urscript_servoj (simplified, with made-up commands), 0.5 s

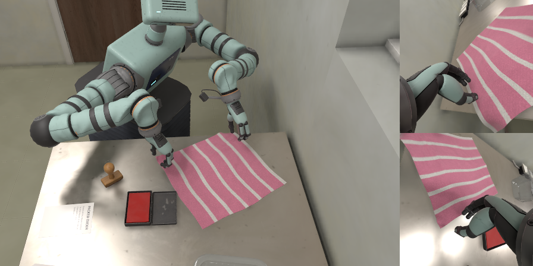R joints -13 99 61 124 135 -112 82, 422 -371 892, -32 2 -95, 94 -11 -32, 30, tips 13 18 105, 18 60 105, 3 61 105. L joints 110 13 -49 82 86 -117 97, 574 -154 888, 1 -1 -100, -93 37 -1, 29, tips 13 -19 105, 18 -60 105, 4 -61 105. Torso joints 68. Camera 926 -947 1761, -37 60 -71, 85 53 0
right: servoj([-0.2342, 1.7258, 1.0573, 2.1693, 2.3523, -1.9617, 1.4273])
right: rq_move(160)
right: set_thumb([0.013, 0.018, 0.105])
right: set_index([0.018, 0.060, 0.105])
right: set_middle([0.003, 0.061, 0.105])
left: servoj([1.9169, 0.2351, -0.8555, 1.4234, 1.5024, -2.0507, 1.6849])
left: rq_move(163)
left: set_thumb([0.013, -0.019, 0.105])
left: set_index([0.018, -0.060, 0.105])
left: set_middle([0.004, -0.061, 0.105])
set_torso([0.068])

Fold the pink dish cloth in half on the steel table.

right: servoj([-0.2142, 1.8349, 0.9384, 2.0795, 2.0507, -1.7260, 1.4741])
left: servoj([1.9610, 0.1792, -0.8105, 1.1794, 1.4037, -1.8838, 1.4175])
left: rq_move(160)
left: set_thumb([0.013, -0.018, 0.104])
left: set_index([0.018, -0.061, 0.105])
